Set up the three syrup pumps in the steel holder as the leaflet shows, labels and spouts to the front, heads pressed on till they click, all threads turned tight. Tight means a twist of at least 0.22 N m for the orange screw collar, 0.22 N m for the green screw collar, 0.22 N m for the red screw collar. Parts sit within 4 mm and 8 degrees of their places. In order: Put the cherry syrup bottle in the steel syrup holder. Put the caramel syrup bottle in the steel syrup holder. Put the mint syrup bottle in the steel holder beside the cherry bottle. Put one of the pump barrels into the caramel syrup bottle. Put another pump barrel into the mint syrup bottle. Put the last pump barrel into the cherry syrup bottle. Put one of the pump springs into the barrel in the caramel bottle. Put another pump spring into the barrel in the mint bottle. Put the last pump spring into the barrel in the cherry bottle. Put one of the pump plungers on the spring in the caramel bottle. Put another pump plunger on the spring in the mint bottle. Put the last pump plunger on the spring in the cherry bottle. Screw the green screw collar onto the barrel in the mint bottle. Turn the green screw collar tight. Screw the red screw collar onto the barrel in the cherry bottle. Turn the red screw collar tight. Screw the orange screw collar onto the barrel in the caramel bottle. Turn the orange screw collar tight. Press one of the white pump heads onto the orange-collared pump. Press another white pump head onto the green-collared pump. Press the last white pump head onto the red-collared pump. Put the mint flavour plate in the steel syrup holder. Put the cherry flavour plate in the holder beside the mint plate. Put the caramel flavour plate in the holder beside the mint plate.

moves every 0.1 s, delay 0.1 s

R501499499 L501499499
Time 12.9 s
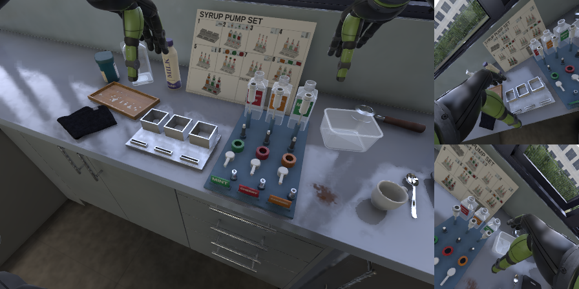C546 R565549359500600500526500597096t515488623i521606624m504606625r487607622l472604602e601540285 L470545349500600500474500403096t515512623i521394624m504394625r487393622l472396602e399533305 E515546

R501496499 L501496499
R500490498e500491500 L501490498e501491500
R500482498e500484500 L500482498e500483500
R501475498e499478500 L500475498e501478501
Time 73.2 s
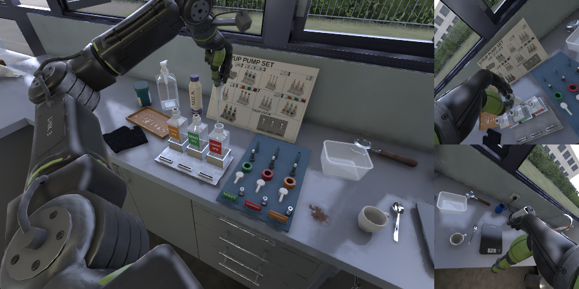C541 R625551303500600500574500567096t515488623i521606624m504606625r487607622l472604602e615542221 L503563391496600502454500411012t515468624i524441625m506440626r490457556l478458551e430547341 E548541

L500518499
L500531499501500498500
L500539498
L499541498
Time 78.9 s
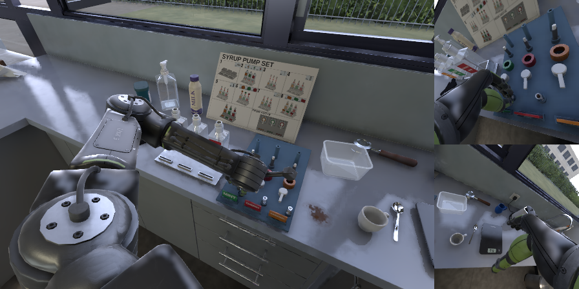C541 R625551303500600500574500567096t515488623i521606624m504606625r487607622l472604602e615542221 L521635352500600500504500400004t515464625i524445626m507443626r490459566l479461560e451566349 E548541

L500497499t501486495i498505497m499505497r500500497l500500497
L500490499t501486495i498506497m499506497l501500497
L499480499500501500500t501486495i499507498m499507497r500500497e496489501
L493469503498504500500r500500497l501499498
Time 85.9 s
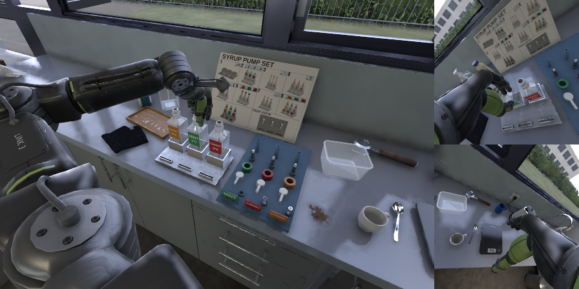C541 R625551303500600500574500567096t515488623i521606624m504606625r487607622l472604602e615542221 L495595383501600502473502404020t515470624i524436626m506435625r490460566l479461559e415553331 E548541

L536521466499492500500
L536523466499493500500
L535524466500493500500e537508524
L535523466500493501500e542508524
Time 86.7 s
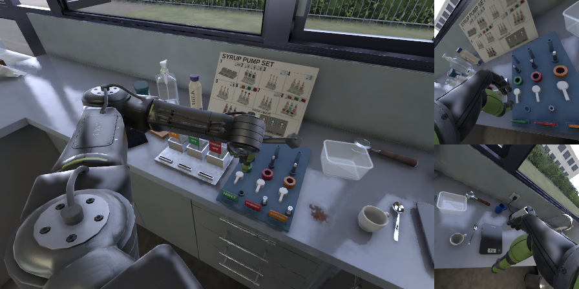C541 R625551303500600500574500567096t515488623i521606624m504606625r487607622l472604602e615542221 L525616355500600500495500400020t515470624i524436626m506435625r490460566l479461559e449562349 E548541

L533522468499493500500
L526517474500495500500
L518511481500497500500
L509505490500498500500
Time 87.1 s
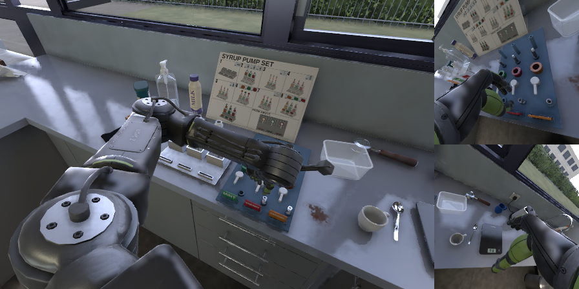C541 R625551303500600500574500567096t515488623i521606624m504606625r487607622l472604602e614542221 L536624344500600500503500400020t515470624i524436626m506435625r490460566l479461559e467570350 E548541

hold
L499499499
hold
hold
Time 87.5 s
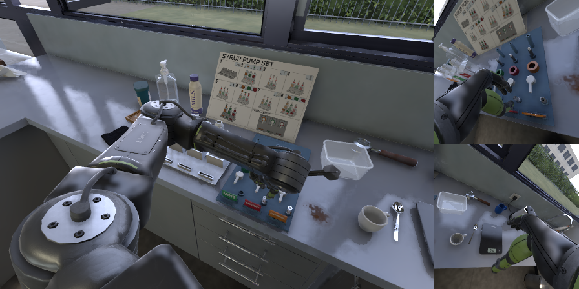C541 R625551303500600500574500567096t515488623i521606624m504606625r487607622l472604602e615542221 L537624343500600499504499400020t515470624i524436626m506435625r490460566l479461559e469570350 E548541

hold
L500506499
L500513500
L500518500e503505498
L499519499t500496500i500506500m500505500
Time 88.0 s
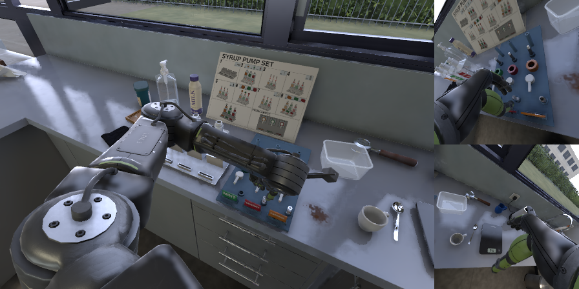C541 R625551303500600500574500567096t515488623i521606624m504606625r487607622l472604602e615542221 L537628344500600499504499400020t515470624i524436626m506435625r490460566l479461559e469572350 E548541

L499516499
L499512499t500496500i500507499m500505500
L500505499t500496500i500507499m500505500
Lm500505500
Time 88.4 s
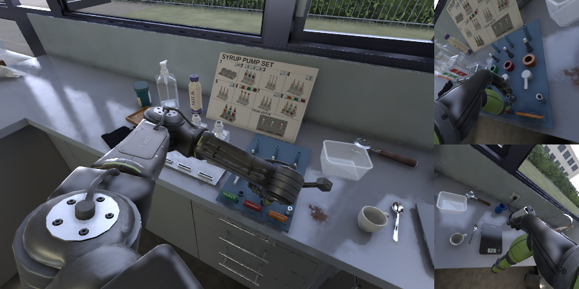C541 R625551303500600500574500567096t515488623i521606624m504606625r487607622l472604602e615542221 L537635344500600499504499400010t515466624i524443625m506441625r490460566l479461559e469575349 E548541

Lt500496500i500504500m500505500
Lt501500500i500503500m500501499
Lt501495498i499502499m500502498r500500499
Lt501489496i499504498m499505497r500500497l500499498
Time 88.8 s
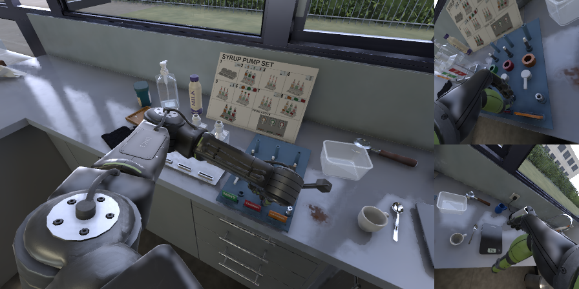C541 R625551303500600500574500567096t515488623i521606624m504606625r487607622l472604602e615542221 L537635344500600499504499400005t515465625i524447626m506444625r490460566l479461559e469575349 E548541

L500497499i499503498m499504498l501500497
L500490499t500492497r500500497l501500497
L499480499500501500500m500504499r500500497l501500498
L496469503499503501500t500493498r500500497l500500498
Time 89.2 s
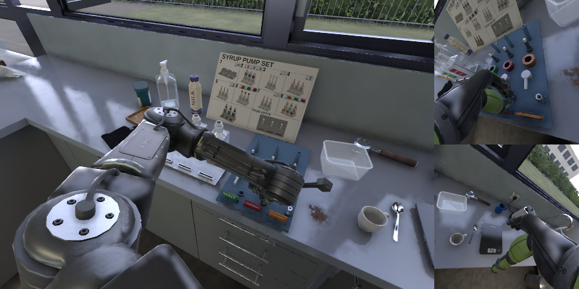C541 R625551303500600500574500567096t515488623i521606624m504606625r487607622l472604602e615542221 L537633343500600499504499400002t515462623i524446625m506444625r491460563l479461556e468573349 E548541

L491461510497506501500m500505498r500500497l500500498
L484459519496507501500
L477461526496508501500i499504499r500500497l500499498e459473500
L475464529496508501500
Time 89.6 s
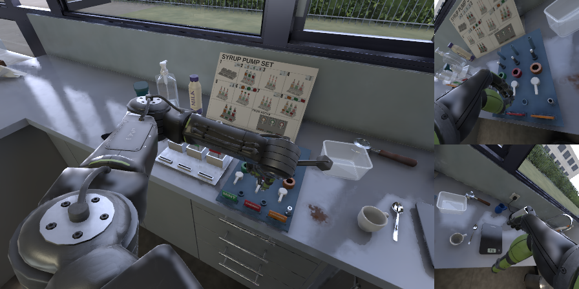C541 R625551303500600500574500567096t515488623i521606624m504606625r487607622l472604602e615542221 L532617350498600495495495400002t515463623i524446625m506444625r491460560l479461554e456563350 E548541

L475465530496508501500
L475466530496508501500t500492498r499499499l500499498
L474467531496509501500
L472470532496509500500i498505498m500505498r499499499
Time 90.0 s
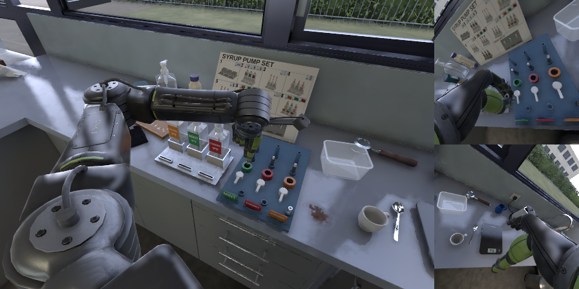C541 R625551303500600500574500567096t515488623i521606624m504606625r487607622l472604602e615542221 L521602363496599490483489402002t515463624i524447625m506444625r490460558l479459552e440556346 E548541

L470474534496508500500t500490497i498506498m500506498r500499499l500499499
L469479536497508501500m500506497
L469483537497509501500t500488496m500507497r500498499
L468489538497509501500
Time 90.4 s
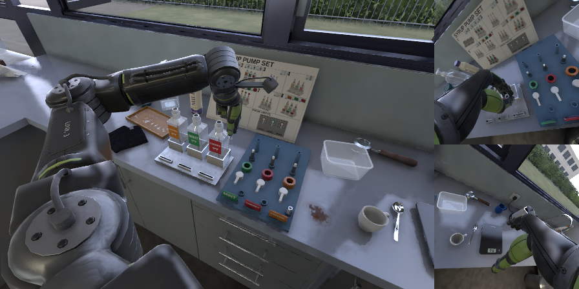C541 R625551303500600500574500567096t515488623i521606624m504606625r487607622l472604602e615542221 L508592379494599485471483406002t515462624i523447625m506445625r490459557l478458551e430554341 E548541

L467493539497508501500i499507497m500507497
L467497538497508501500
L470498535497508501500
L476499528498506501500
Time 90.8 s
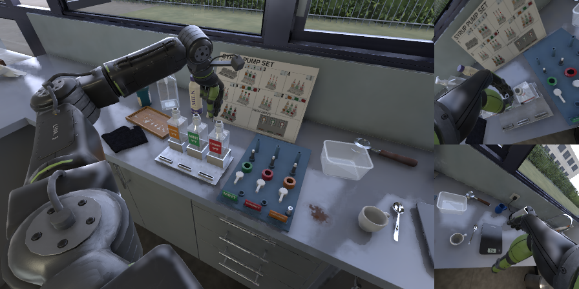C541 R625551303500600500574500567096t515488623i521606624m504606625r487607622l472604602e615542221 L494590395490597480460478411001t515462624i524448625m506444626r490458556l478458551e428554340 E548541

L484499518499504501500
L493498508
L498498501500501500500
Li498504499m500508496
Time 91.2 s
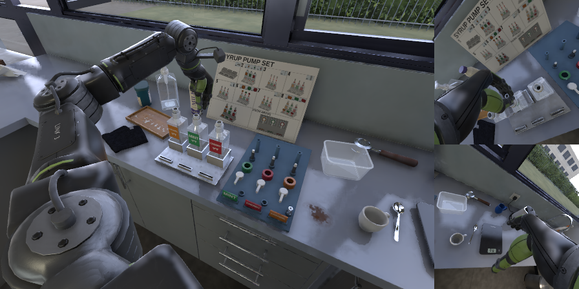C541 R625551303500600500574500567096t515488623i521606624m504606625r487607622l472604602e615542221 L488590403488597478455475414001t515462624i524449624m506444626r490458556l478458551e429554341 E548541

hold
hold
L498499498
L496500498500500501500t499492497i499504498m499506497
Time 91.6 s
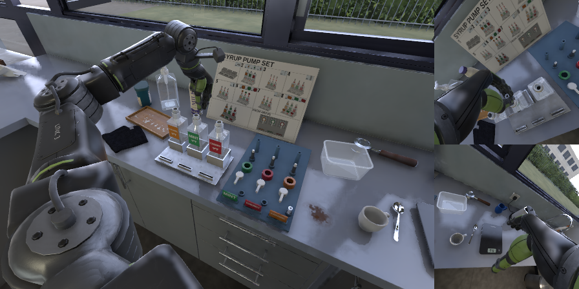C541 R625551303500600500574500567096t515488623i521606624m504606625r487607622l472604602e615542221 L488590403488597478455475414001t515462624i523448625m507444626r490458556l478458551e428554341 E548541

L494500498
L494500498500500501500m499507497
L494500498500500501500i499503499
L495500498500500502500
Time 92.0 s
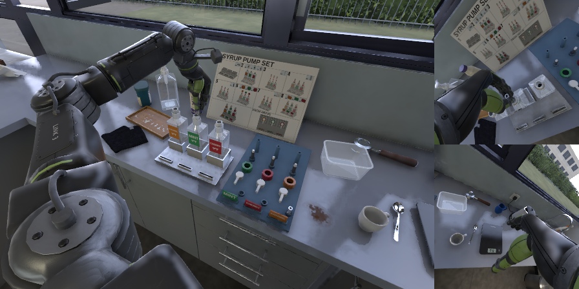C541 R625551303500600500574500567096t515488623i521606624m504606625r487607622l472604602e615542221 L486591402487597478455475414001t515462624i524449624m506444626r490458556l478458551e427554340 E548541

L496501498
L499502498
L500502500
L502500501
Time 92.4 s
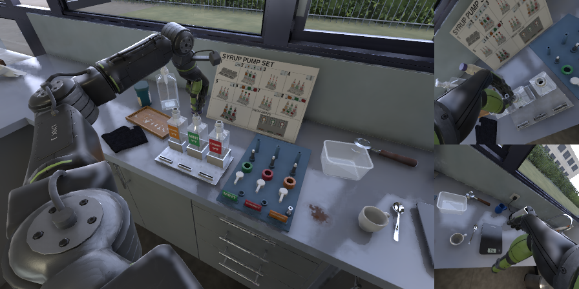C541 R625551303500600500574500567096t515488623i521606624m504606625r487607622l472604602e615542221 L485592402486596478456474414001t515462624i524448625m506444626r490458556l478458551e427554340 E548541

L501499500505500498500
L499499497510500495500
L496500494512500493500
L496501492512500493500
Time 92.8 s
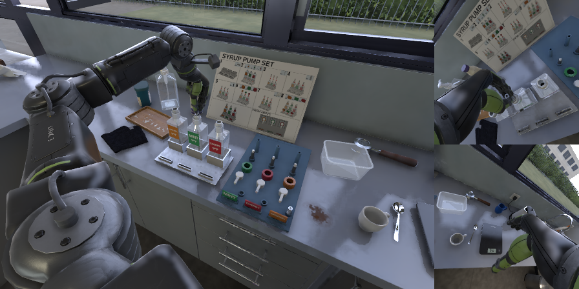C541 R625551303500600500574500567096t515488623i521606624m504606625r487607622l472604602e615542221 L485593403490599487455484412001t515462624i524448625m506444626r490458556l478458551e421554335 E548541

L497502493511500494500
L498503494509500495500
L499502495507501497500
L499501497504501498500
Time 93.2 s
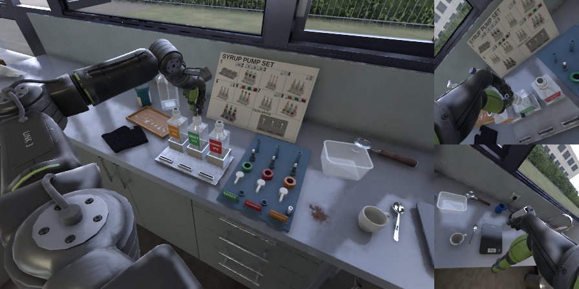C541 R625551303500600500574500567096t515488623i521606624m504606625r487607622l472604602e615542221 L484594401498600502454501411001t515462624i524448625m506444626r490458556l478458551e414553330 E548541

L499501498
hold
hold
L500498498
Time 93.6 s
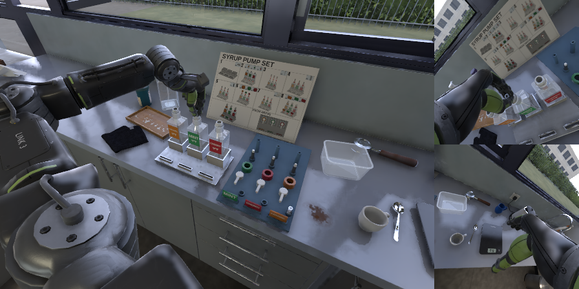C541 R625551303500600500574500567096t515488623i521606624m504606625r487607622l472604602e615542221 L484595401499600504453503412001t515462624i524448625m506444626r490458556l478458551e413552329 E548541

hold
hold
Lt499493498m500507496
L500498499
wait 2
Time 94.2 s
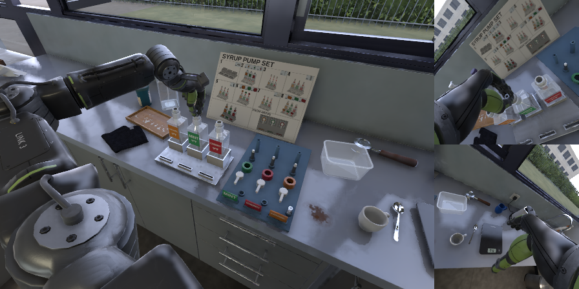C541 R625551303500600500574500567096t515488623i521606624m504606625r487607622l472604602e615542221 L484595401499600504453503412001t514463624i523449625m506445625r490458556l478458551e413552329 E548541

L500498498t499493498i499502499m500505498
Lt500497499i500501500m500502499
Lt500501500i500499500m500499500
Lt500503500i500497500m500497500
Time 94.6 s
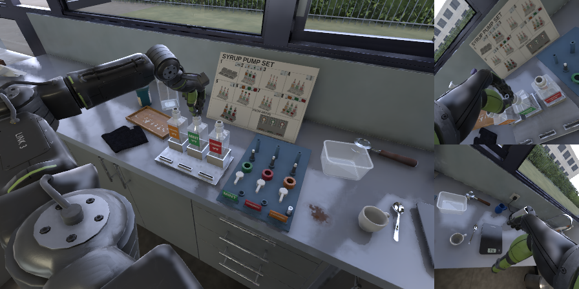C541 R625551303500600500574500567096t515488623i521606624m504606625r487607622l472604602e615542221 L484595401499600504453503412003t514464624i524448625m506444626r490458556l478458551e413552329 E548541

Lt500504500i500496500m500497500
hold
Lt500501500i500496500m500498500r500500501l500500501
Li500496500r500500503l500501503
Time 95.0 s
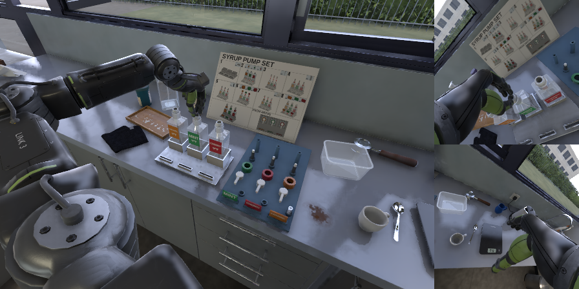C541 R625551303500600500574500567096t515488623i521606624m504606625r487607622l472604602e615542221 L484595401499600504453503412010t514467624i524444625m506441626r490458556l478458551e413552329 E548541

Lt501502500i500494500m500497499r500501503l501503504
L501491497500499500500r500502507l500501504
L503482495500498500500t501503500i500495500m500496500l500501502
L511482488500496500500r500500504l500500502
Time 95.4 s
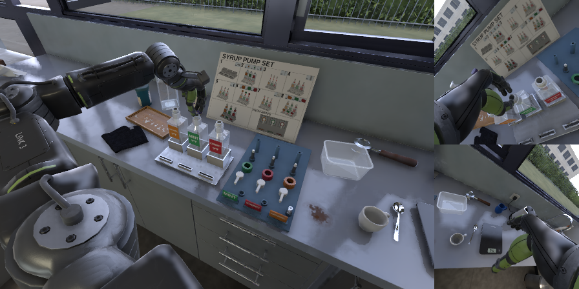C541 R625551303500600500574500567096t515488623i521606624m504606625r487607622l472604602e615542221 L485591400499600504455503411017t515469624i524438625m506437625r490460563l478460555e414552329 E548541

L521488478500495500500r500500502
L531493470500494500500r500500502l501500502
L536498465499493500500
L538504463499493500500l500500502
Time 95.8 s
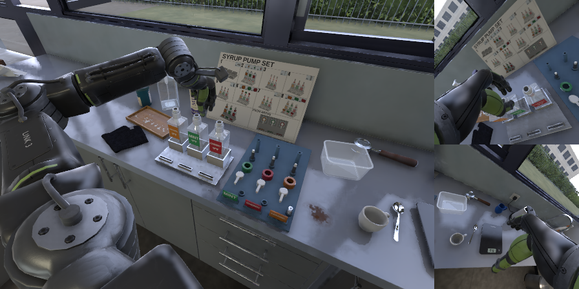C541 R625551303500600500574500567096t515488623i521606624m504606625r487607622l472604602e615542221 L497589389499600503463503407020t515470624i524436625m506436625r490460566l479461557e418553333 E548541

L538509463500493500500l500500502
Re499500502 L536513464499493500500e527502518
L536517465499493500500
L535518466500492500500
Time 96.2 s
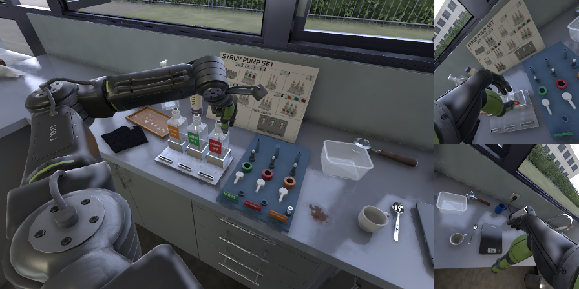C541 R625551303500600500574500567096t515488623i521606624m504606625r487607622l472604602e615542221 L512594374499600503473502404020t515470624i524436625m506436625r490460566l478461559e429555341 E548541

L535523465499492500500
L534523466499493499500
L533523467499493500500
L534524467500493500500
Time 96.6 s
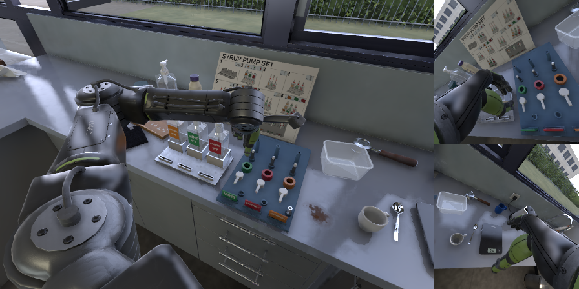C541 R625551303500600500574500567096t515488623i521606624m504606625r487607622l472604602e615542221 L527605360499600501484501401020t515470624i524436625m506436625r490460566l478461559e447560348 E548541

L534524467500493500500e553515508
L534524466499492500500e555515504
L533523467499492500500e553515500
L533523467499493500500e553513496
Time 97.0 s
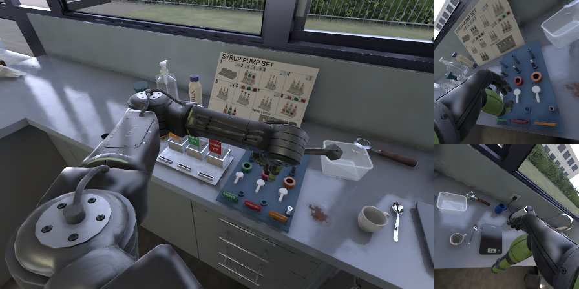C541 R625551303500600500574500567096t515488623i521606624m504606625r487607622l472604602e615542221 L542616346499600500495500400020t515470624i524436625m506436625r490460566l478461559e470566351 E548541

L532522469500494499500e550504494
L525517474500495499500e542497493
L518511482500496500500e531494494
L509505490e516496497
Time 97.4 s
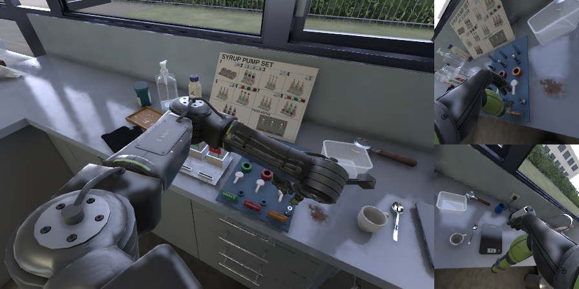C541 R625551303500600500574500567096t515488623i521606624m504606625r487607622l472604602e614542222 L553624336499600500503500400020t515470624i524436625m506436625r490460566l478461559e488567348 E548541

Le505499499
L499499499
L499499500
hold
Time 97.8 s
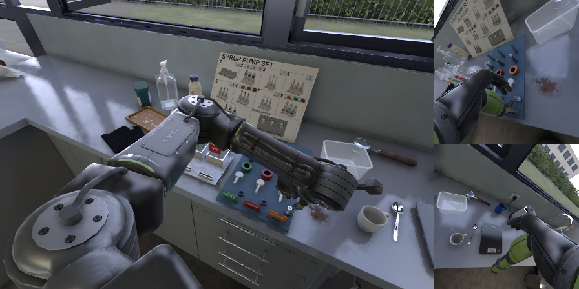C541 R625551303500600500574500567096t515488623i521606624m504606625r487607622l472604602e615542221 L554625335499600500504500400020t515470624i524436625m506436625r490460566l479461559e489566348 E548541

hold
hold
L499500500
hold
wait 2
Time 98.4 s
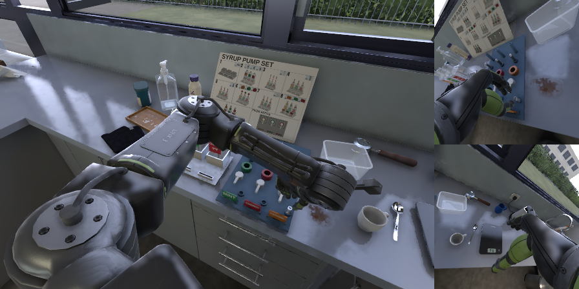C541 R625551303500600500574500567096t515488623i521606624m504606625r487607622l472604602e615542221 L554625335499600500504500400020t515470624i524436625m506436625r490460566l479461559e489566348 E548541

L499505500
L499513500
L499519500
L500519499500500499500t500496500i500503500m500505500
